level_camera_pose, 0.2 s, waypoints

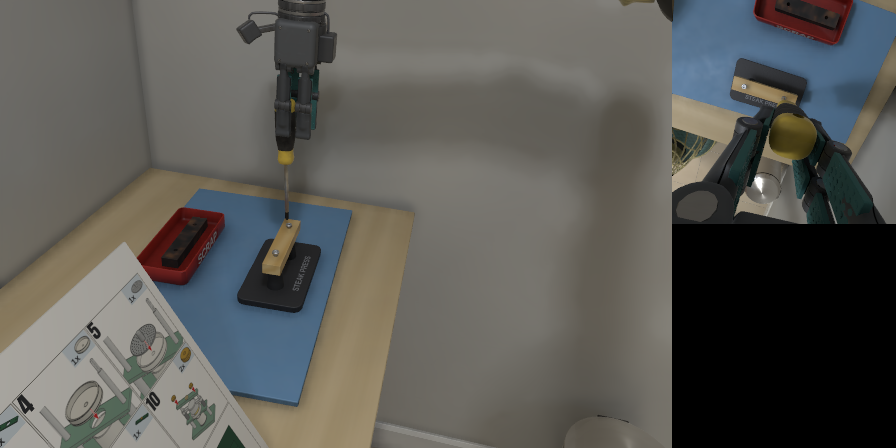R -39 292 759, -1 100 -1, 16 1 99, 31. Base. Camera 1360, 4 53 85, 100 -7 0
R490573440499600499516501599031 B500500500

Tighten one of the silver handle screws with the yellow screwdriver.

R490573440499600500470500595022
